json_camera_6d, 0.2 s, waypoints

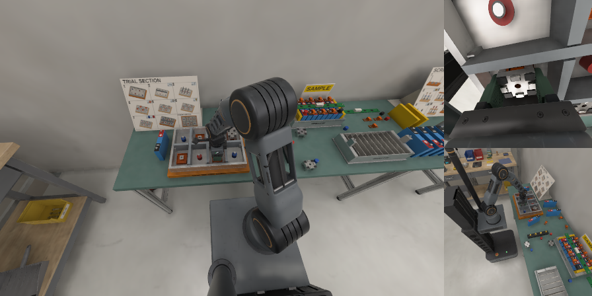R -26 28 762, -1 56 83, -7 -83 55, 54. Base. Head -5 56. Camera 718, 0 -56 -83
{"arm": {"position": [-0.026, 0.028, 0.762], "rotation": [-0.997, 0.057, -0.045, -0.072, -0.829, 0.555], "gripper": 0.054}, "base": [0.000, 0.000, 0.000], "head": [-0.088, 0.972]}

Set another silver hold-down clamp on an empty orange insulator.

{"arm": {"position": [-0.026, 0.031, 0.766], "rotation": [-0.997, 0.056, -0.045, -0.072, -0.829, 0.554], "gripper": 0.044}, "base": [0.000, 0.000, 0.000], "head": [-0.089, 0.970]}
